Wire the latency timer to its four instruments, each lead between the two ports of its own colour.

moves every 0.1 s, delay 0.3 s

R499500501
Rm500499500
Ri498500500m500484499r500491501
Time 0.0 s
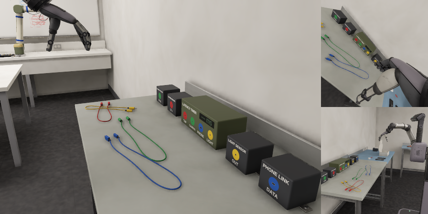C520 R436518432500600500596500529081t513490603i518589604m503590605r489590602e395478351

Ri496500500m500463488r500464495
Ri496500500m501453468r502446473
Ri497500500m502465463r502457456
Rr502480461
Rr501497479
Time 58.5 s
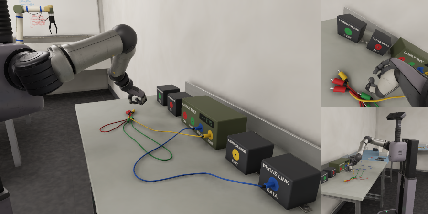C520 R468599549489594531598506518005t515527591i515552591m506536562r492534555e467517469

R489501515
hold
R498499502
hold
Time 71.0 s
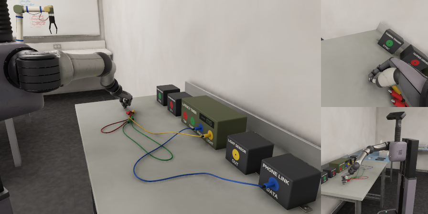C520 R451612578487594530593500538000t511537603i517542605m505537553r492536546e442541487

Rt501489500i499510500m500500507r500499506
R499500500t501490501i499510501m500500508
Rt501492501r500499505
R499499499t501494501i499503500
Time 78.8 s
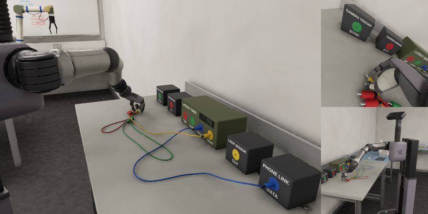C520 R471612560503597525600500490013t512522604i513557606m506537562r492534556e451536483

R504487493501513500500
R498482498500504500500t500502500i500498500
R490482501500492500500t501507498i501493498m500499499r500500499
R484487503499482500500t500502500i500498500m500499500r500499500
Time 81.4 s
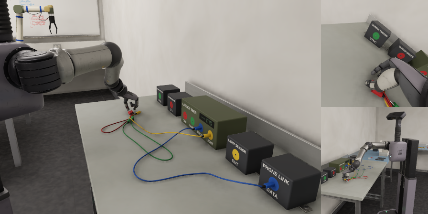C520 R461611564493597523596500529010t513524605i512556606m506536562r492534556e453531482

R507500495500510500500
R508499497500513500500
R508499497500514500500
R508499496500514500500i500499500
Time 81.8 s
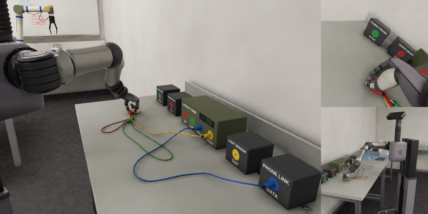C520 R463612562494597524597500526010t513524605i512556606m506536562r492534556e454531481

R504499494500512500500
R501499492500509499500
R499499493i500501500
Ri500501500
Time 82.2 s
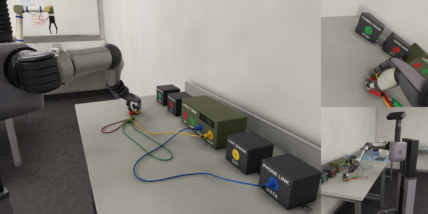C520 R466612561497597524599500511009t513524605i512555606m506536562r492534556e453532482

hold
hold
hold
hold
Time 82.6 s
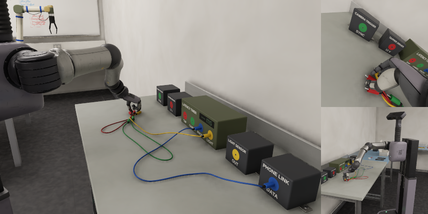C520 R466612559499597524600500505009t513524605i513555606m506536562r492534556e453532482

hold
hold
hold
hold
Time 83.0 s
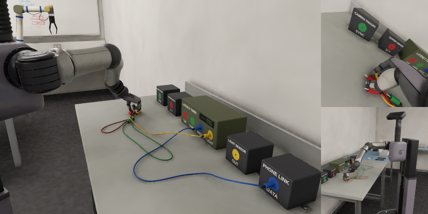C520 R466612559499597524600500505009t513524605i513555606m506536562r492534556e453532482

hold
R500499498500498500500
R500500497500497501500t500504500i501495500
R500499497500497501500t500505500
Rt500505500i501495500
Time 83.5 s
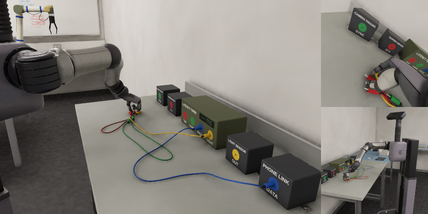C520 R466612559499597524600500505009t513524605i513555606m506536562r492534556e453532482

R499499499500499500500t500502499i500497499r500500499
Rt500508497i501490496m500500499r500500498
Rt501515495i502484494m500500497r500500497
Rt502518493i503482493
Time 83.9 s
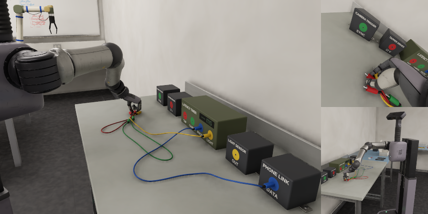C520 R466612558498597524600501508003t513528605i513551606m506536562r492534556e454531481

Rm500500497r500500498e506507497
Rm500500497r500500498
Rr500500498
Rm500500497r500500498
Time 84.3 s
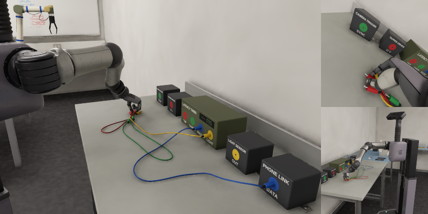C520 R466612558498597524600500508001t513529604i513549605m506537559r492534553e455531481

R498499504
R497498509m500500497r500500498
R496498516501499500500e498528500
R495498521502498500500
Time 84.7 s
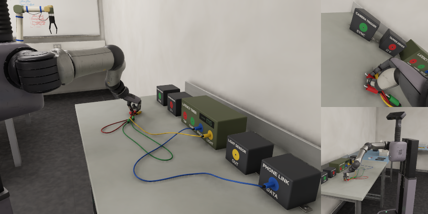C520 R466612559498597524600500508001t513529604i513549605m506537556r492534551e455533481

R496499523502498500500m500501498r500501498
R496498526503498500500
R494499528503497500500
R493499529504497500500
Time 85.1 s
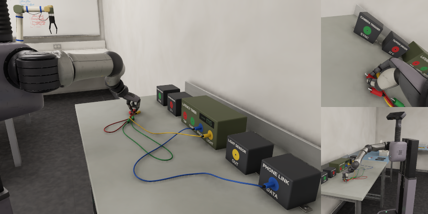C520 R465612565497597525600500510001t513529604i513549605m506537554r492534549e453540482

R493498528504496500500r500501499
R495499522t501514495i502485494
R497500512501498500500t501506498i501494498
R498501504t500499500i500501500r500499501
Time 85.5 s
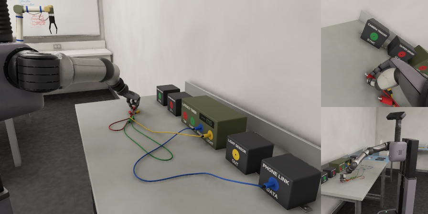C520 R463612574496596528599501513001t513529604i513549605m506538553r492535547e442546486

Rt500498500i500502500
Rt500497500i500503500
hold
Ri500502500
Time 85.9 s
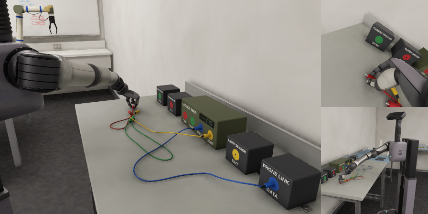C520 R463612577495596529599501515004t513527604i513551605m506538553r492535547e431551488

Rt500499500i499502500m500500502r500499503
Rt500499500m500499506r500499505
R500493500i500501500m500499506
R500486500m500500503r500500504
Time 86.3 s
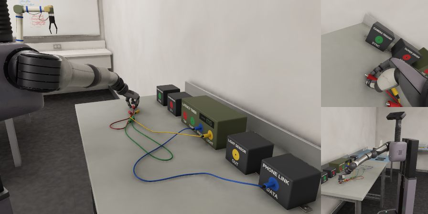C520 R463612577495596529599501515007t513526604i513553605m506538553r492534548e431551488

R500481495500497499500m499500502r500500503e545479491
R500482485500495499500t500499501m499500502e561476484
R500485475500492500500
R499489464500489500500m500500502r500500501
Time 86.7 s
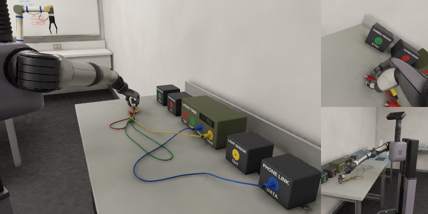C520 R463609577495596528599500515008t512525604i513554605m506537558r492534554e437548487

R497494456499486500500m500500502
R496497451499484500500
R496498453499485501500m500500502
R496499461499487501500m500500501
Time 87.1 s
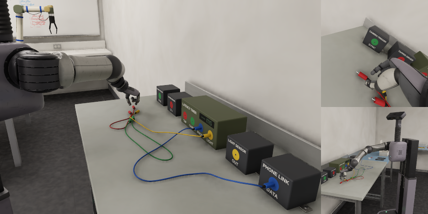C520 R463606568493596528597499526009t512524605i513555605m505536561r492534555e458540479

R496500471499491501500
hold
hold
R499499498499499500500
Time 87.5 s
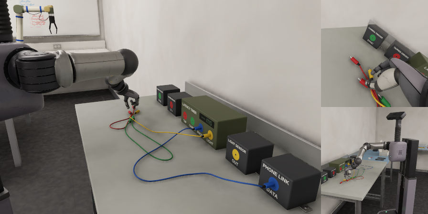C520 R462605555489596526592500540009t512524605i513555605m505536562r492534555e470534468

hold
hold
hold
R497504506499501499500
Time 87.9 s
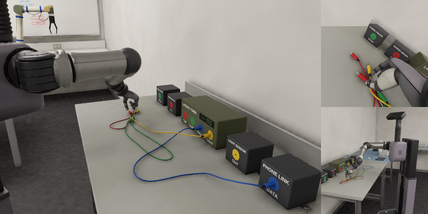C520 R462605553488596525591500542009t512524605i513555605m505536562r492534555e472534467

R495509512
R494513514499502499500
R494514513499501499500
R496514508
R498513504
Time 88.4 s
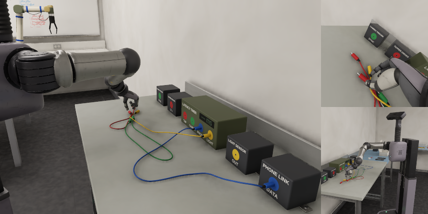C520 R461607555489596524591500541009t512524605i513555605m505536562r492534555e469536470

R499509501
hold
hold
Rt500506500i500496500
